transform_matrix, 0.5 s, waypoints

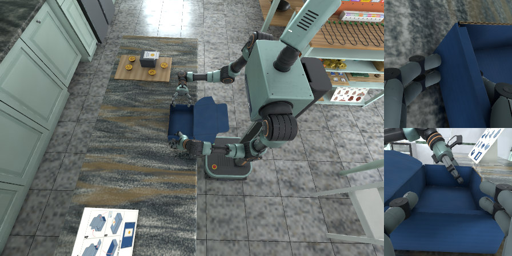R 461 -108 967, -2 100 -2, 99 2 10, 77, tips 0 -47 145, 12 47 147, -12 48 147. L 504 116 908, 57 -47 -67, -29 -88 37, 15, tips 0 16 143, 12 -16 145, -12 -16 145. Base. Camera 411 538 1910, -2 -45 -89, -100 -2 3
right matrix: -0.100 0.995 -0.017 0.461 0.023 0.019 1.000 -0.108 0.995 0.100 -0.025 0.967; gripper: 0.077; thumb: 0.000 -0.047 0.145; index: 0.012 0.047 0.147; middle: -0.012 0.048 0.147
left matrix: 0.767 -0.288 0.573 0.504 0.016 -0.885 -0.466 0.116 0.641 0.367 -0.674 0.908; gripper: 0.015; thumb: 0.000 0.016 0.143; index: 0.012 -0.016 0.145; middle: -0.012 -0.016 0.145
base: 0.000 0.000 0.000

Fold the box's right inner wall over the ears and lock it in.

right matrix: -0.078 0.997 -0.018 0.460 0.031 0.021 0.999 -0.111 0.996 0.078 -0.032 0.954; gripper: 0.078; thumb: 0.000 -0.049 0.145; middle: -0.012 0.044 0.147
left matrix: 0.767 -0.291 0.572 0.504 0.012 -0.884 -0.466 0.114 0.642 0.364 -0.674 0.894; gripper: 0.000; thumb: 0.000 0.014 0.143; index: 0.012 -0.013 0.144; middle: -0.012 -0.015 0.145
